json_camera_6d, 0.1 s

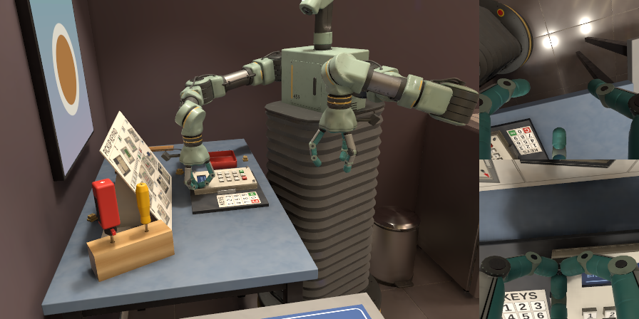R -137 91 1335, 5 93 36, 44 -34 83, 5, tips 0 -10 132, 10 5 132, -9 5 133. L 256 5 1089, 3 93 36, 41 31 -86, 75, tips 0 45 147, 40 -23 147, -40 -23 147. Base. Camera 1446, -4 -94 -35
{"right": {"position": [-0.137, 0.091, 1.335], "rotation": [-0.898, -0.111, 0.425, 0.436, -0.342, 0.833], "gripper": 0.005, "thumb": [0.000, -0.010, 0.132], "index": [0.010, 0.005, 0.132], "middle": [-0.009, 0.005, 0.133]}, "left": {"position": [0.256, 0.005, 1.089], "rotation": [0.911, -0.175, 0.373, 0.410, 0.312, -0.857], "gripper": 0.075, "thumb": [0.000, 0.045, 0.147], "index": [0.040, -0.023, 0.147], "middle": [-0.040, -0.023, 0.147]}, "base": [0.000, 0.000, 0.000]}

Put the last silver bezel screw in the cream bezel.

{"right": {"position": [-0.138, 0.090, 1.337], "rotation": [-0.898, -0.111, 0.425, 0.436, -0.342, 0.832], "gripper": 0.000, "thumb": [0.000, -0.009, 0.131], "index": [0.007, 0.004, 0.131], "middle": [-0.007, 0.004, 0.130]}, "left": {"position": [0.256, 0.005, 1.089], "rotation": [0.911, -0.175, 0.373, 0.410, 0.311, -0.857], "gripper": 0.076, "thumb": [0.000, 0.045, 0.147], "index": [0.040, -0.023, 0.147], "middle": [-0.040, -0.023, 0.147]}, "base": [0.000, 0.000, 0.000]}
